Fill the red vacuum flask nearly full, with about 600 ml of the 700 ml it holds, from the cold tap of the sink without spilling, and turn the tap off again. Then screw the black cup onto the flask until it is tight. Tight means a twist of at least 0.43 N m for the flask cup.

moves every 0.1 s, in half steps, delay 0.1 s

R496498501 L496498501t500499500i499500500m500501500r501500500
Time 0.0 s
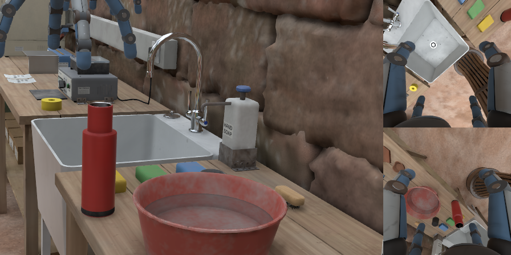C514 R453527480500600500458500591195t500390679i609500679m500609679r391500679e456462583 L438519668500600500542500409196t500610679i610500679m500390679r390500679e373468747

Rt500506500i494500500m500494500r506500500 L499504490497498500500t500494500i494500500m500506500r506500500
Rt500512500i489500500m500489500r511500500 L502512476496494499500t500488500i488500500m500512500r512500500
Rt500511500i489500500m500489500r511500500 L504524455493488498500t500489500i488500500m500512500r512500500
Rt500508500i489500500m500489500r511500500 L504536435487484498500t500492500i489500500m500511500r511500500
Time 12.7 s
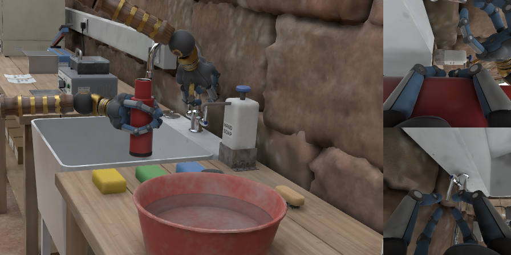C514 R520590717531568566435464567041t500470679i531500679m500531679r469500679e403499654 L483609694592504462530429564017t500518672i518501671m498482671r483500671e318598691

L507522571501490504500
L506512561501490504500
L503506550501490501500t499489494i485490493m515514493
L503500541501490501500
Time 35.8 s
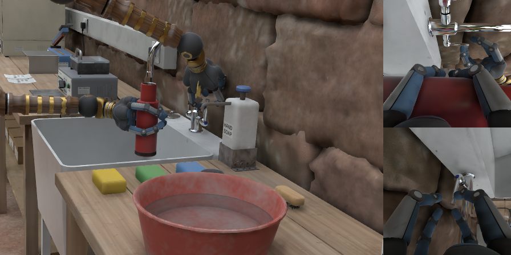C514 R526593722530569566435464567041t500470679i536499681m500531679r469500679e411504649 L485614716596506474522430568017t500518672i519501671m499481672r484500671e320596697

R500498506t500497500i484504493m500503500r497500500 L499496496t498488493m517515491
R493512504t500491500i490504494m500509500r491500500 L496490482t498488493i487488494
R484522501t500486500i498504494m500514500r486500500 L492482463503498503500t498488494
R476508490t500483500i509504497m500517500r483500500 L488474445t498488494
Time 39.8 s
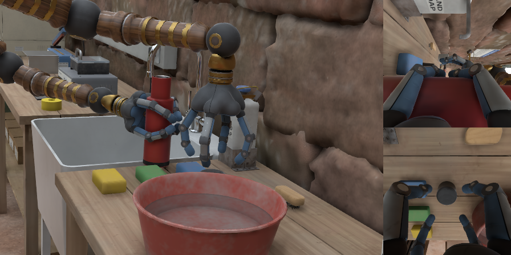C514 R523600581500600500465500406104t500438679i562500679m500562679r438500679e429525627 L497592621581505442545431557017t500518672i519501671m499481672r484500671e350577715

L497494503t498488493
R496496501 L496494504503500503500t498488493
Lt498488493
L497496503t498488493
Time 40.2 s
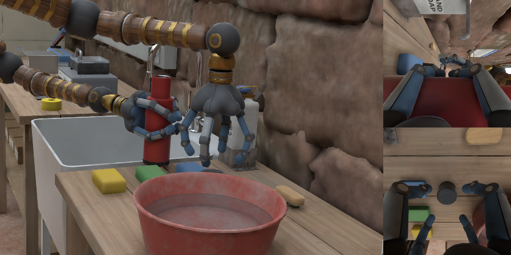C514 R523599581500600500465500406104t500438679i562500679m500562679r438500679e429525627 L497592622581505442545431556017t500518671i519501671m499481672r484500671e350577715

Lt498488494
Lt498488494
L497498500t498488493m516516491
L497500500t498488493
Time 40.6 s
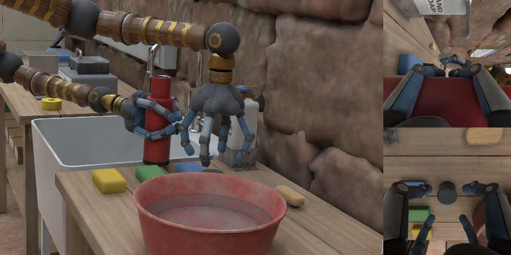C514 R523599581500600500465500406104t500438679i562500679m500562679r438500679e429525627 L497592622581506442545430556017t500518672i519501671m499481671r484500671e350576716

L497502500t498488493
L497504500t498488494m516515492
L497504500t498488494
L497504500t498488494
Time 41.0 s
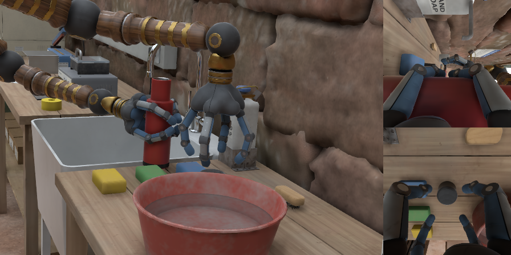C514 R523599581500600500465500406104t500438679i562500679m500562679r438500679e429525627 L497594622581505442545430556017t500518672i519501671m499482671r484500671e351576716

L497504500t498488493
L497504500t498488493
L496504501t498488493
L497494500t498488494
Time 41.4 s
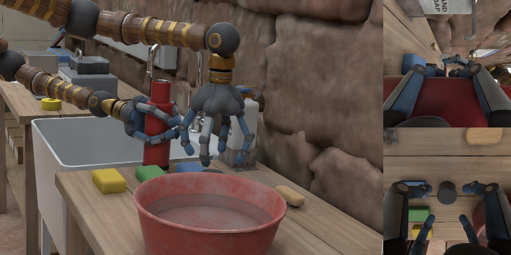C514 R523599581500600500465500406104t500438679i562500679m500562679r438500679e429525627 L497595622582505442545430556017t500518671i519501671m499482671r484500671e351575716

Lt498488494
Lt498488494
Lt498488493
Lt498488493i487488494
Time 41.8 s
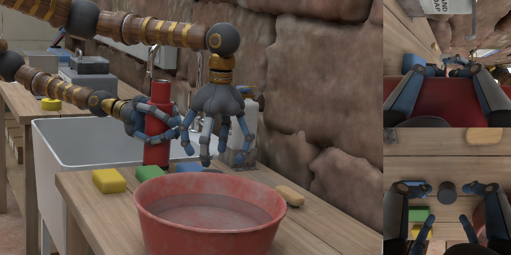C514 R523600581500600500465500406104t500438679i562500679m500562679r438500679e429525627 L497595622581506442545431556017t500518672i519501671m499482671r484500671e351576716

Lt498488493
Rt500501500i498500500m500498500r502500500 Lt498488494
R497512500t500505500i495500500m500495500r505500500 L497494503t498488493
R496530501r505500500 Lt498488493i486488493
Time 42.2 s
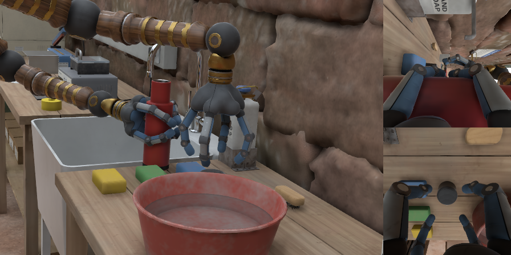C514 R523601581500600500465500406101t500439679i561500679m500561679r440500679e429526627 L497595622581506442545430556017t500518671i519500672m499482671r484500671e351575716

R496544501t500505500i495500500m500495500r506500500 Lt498488493
R496554501t500505500i495500500m500495500r506500500 L497496500504500501500t498488493
R494554500t500505500i495500500m500495500r506500500 Lt498488493
R496544501t500505500i495500500m500495500r506500500 Lt498488493
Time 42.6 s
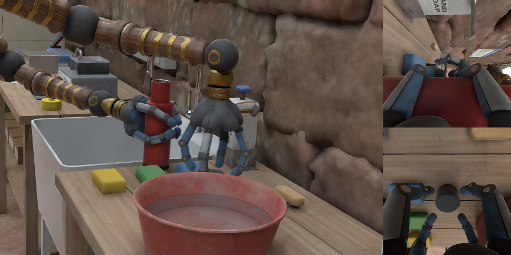C514 R523612581500600500465500406088t500446679i555500679m500554679r447500679e428531625 L497595622582506442544430556017t500518671i519500671m499482671r484500671e351576716

R496532501t500505500i495500500m500495500r506500500 L497494500t498488493m516516491
R494522500t500505500i495500500m500495500r506500500 Lt498488493
R497510500t500505500i495500500m500495500r506500500 Lt498488494
Rt500505500i495500500m500495500r506500500 Lt498488494
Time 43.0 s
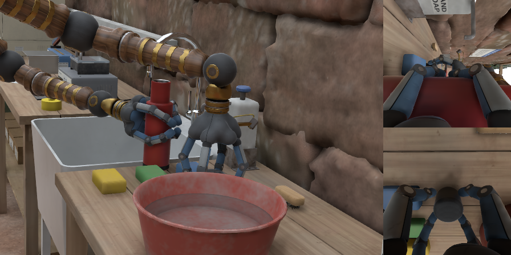C514 R523618581500600500465500406076t500452679i549500679m500549679r454500679e428534624 L497595622582506442544430556017t500518671i519500671m499482671r484500671e351576716

Rt500505500i495500500m500495500r506500500 Lt498488494m516515492
Rt500505500i495500500m500495500r506500500 Lt498488493
Rt500505500i500500499m500500499r501500499 Lt498488493
Rt500506498i489500497m500490497r511500496 Lt498488493
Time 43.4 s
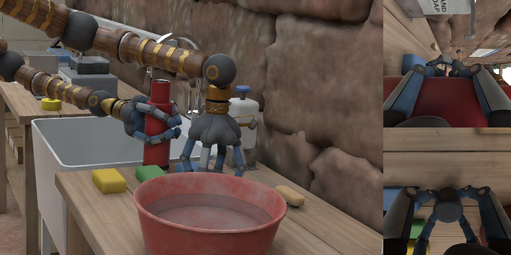C514 R523618581500600500465500406069t500457679i546500679m500546679r457500680e428534624 L497595622582506442544430556017t500518671i519500671m499482671r484500671e351576716

Rt500514494i476500491m500477491r524500490 Lt498488494
Rt500522490i465500485m500465485r535500484 Lt498488494
Rt500522490i466500484m500466484r535500483 Lt498488494
Lt498488493
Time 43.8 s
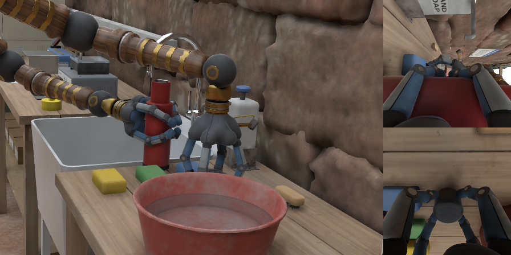C514 R523618581500600500465500406065t500459678i544500679m500544678r459500679e428534624 L497595622582506442544430556017t500518672i519500671m499482671r484500671e351576716

R496482501i466501485m500467485 Lt498488493
R496464501 Lt498488493
R493438504 Lt498488494
R490416510 Lt498488494
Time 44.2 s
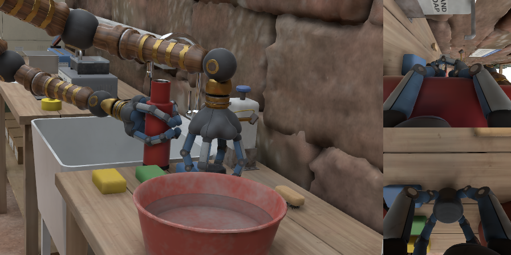C514 R523611582500600500465500406065t500459678i544500678m500544678r459500679e428530626 L497595622582506442544430556017t500518671i519500671m499482671r484500671e351576716

R484400518 Lt498488493
R477390525 Lt498488493
R471388536 Lt498488493
R465392542e477460536 Lt498488494
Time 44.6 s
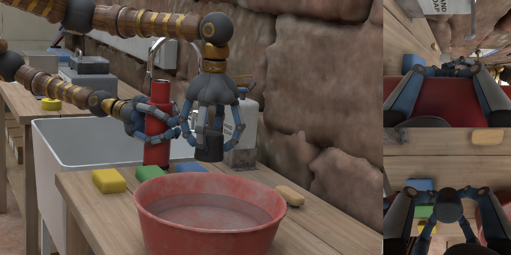C514 R518588587501600501465501406065t500459678i544500678m500544678r459500679e424520635 L497595622582506442544430556017t500518671i519500671m499482671r484500671e351576716

R459396550 Lt498488494
R457400556 Lt498488493
R451406561 Lt498488493
R446414565 Lt498488493
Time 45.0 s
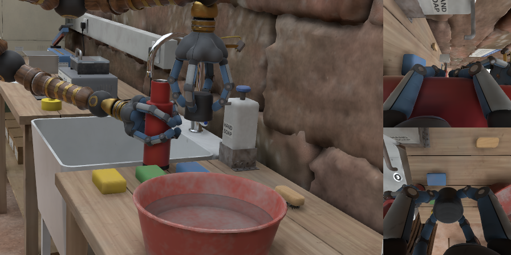C514 R509566599501600500465501406065t500459678i544500678m500544678r459500679e415510645 L497595622582506442544430556017t500518671i519500671m499482671r484500671e351576716

R443420571e451436544 Lt498488493
R442430575e445430544 Lt498488493
R442440575e441430540 Lt498488493
R443454571e443444533 Lt498488493
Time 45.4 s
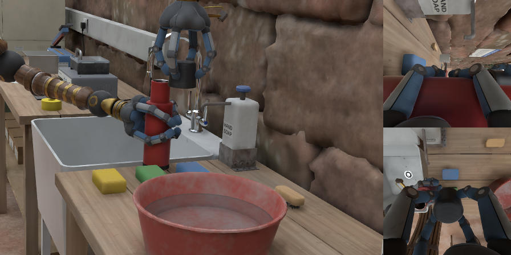C514 R497551616501600500465501406065t500459678i544500678m500544678r459500679e401496656 L497595622582506442544430556017t500518671i519500671m499482671r484500671e351576716

R449470566i467502485m501467485e447470526 Lt498488493
R454486556 Lt498488493
R464502543500500503500 Lt498488493
R474516531 Lt498488493
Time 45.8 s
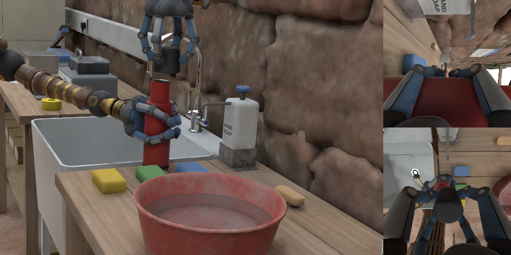C514 R487547629500600500465500406065t500459678i544500678m500544678r459500679e389493661 L497595622582505442544430556017t500518671i519500671m499482671r484500671e351575716

R484524518 Lt498488493
R491520505 Lt498488494
R494510500 Lt498488494
R496502499 Lt498488493
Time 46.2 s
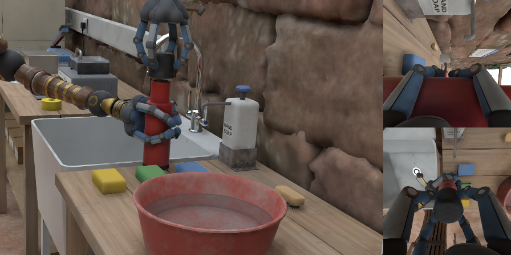C514 R485552631500600500465500406065t500459678i544500678m500544678r459500679e386495662 L497595622582506442544430556017t500518672i519500671m499482671r484500671e351575716

Lt498488493i486489493
Lt498488493
Lt498488493
Lt498488493
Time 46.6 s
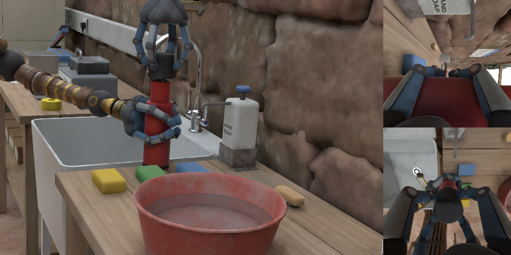C514 R485552631500600500465500406065t500459678i544500678m500544678r459500679e386495662 L497595622582506442544430556017t500518671i519501671m499482671r484500671e351575716

R499498496 Lt498488493
R500500494 Lt498488493
Lt498488494
Lt498488494
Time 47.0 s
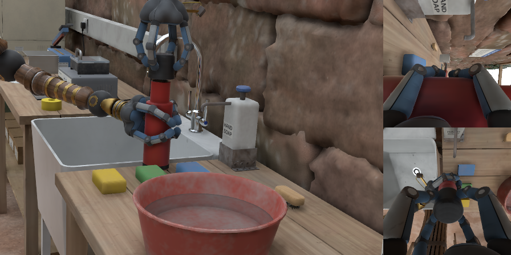C514 R485552631499600500465500406065t500459678i544500678m500544678r459500679e386495662 L497595622582506442544430556017t500518671i519501671m499482671r484500671e351575716

Lt498488493
Lt498488493
R496502499i467503485 Lt498488493
R494512500 Lt498488493
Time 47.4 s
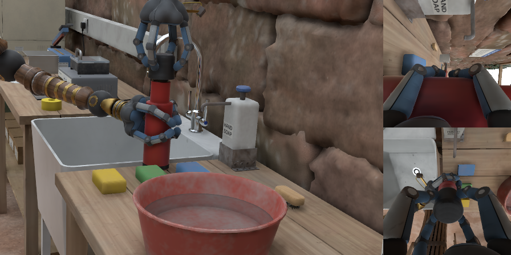C514 R485553631500600500465500406065t500459678i544500678m500544678r459500679e386495662 L497595622582506442544430556017t500518671i519501671m499482671r484500671e351575716

R493522501 Lt498488493
R494528500 Lt498488493
R496532499 Lt498488493m516516491
R497532497 Lt498489494
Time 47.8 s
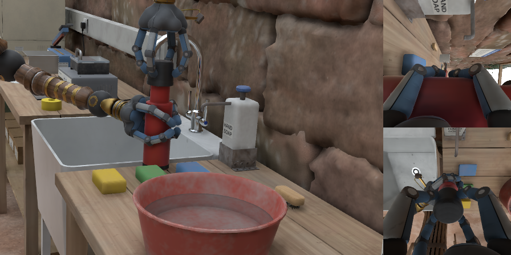C514 R485559632500600500465500406065t500459678i544500678m500544678r459500679e385498662 L497595622582505442544430556017t500518671i519501671m499482671r484500671e351575716

R497530497 Lt498489494
R497530497 Lt498488494
R497528497 Lt498488494
R497522500 Lt498488494
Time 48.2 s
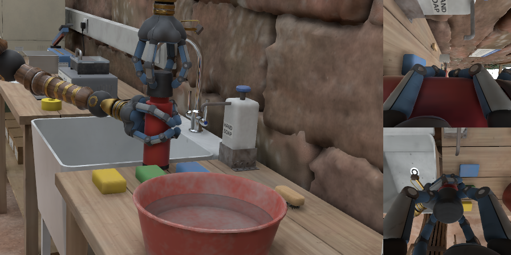C514 R485566631500600500465500406065t500459678i544500678m500544678r459500679e385502662 L497595622582505442544430556017t500518672i519501671m499482671r484500671e351575716

R496514499 Lt498488493
R496506499 Lt498488493m516515492
Lt498488493
Lt498488494
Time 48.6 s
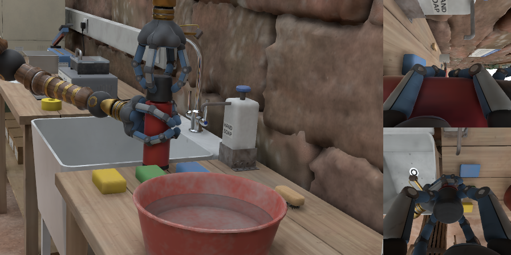C514 R485568632500600500465500406065t500459678i544500678m500544678r459500679e384503662 L497595622582505442544430556017t500518671i519501671m499482671r484500671e352575717

Lt498488494
R497502497501500501500 Lt498488493
Lt498488493
R499502499501508501500 Lt498488493
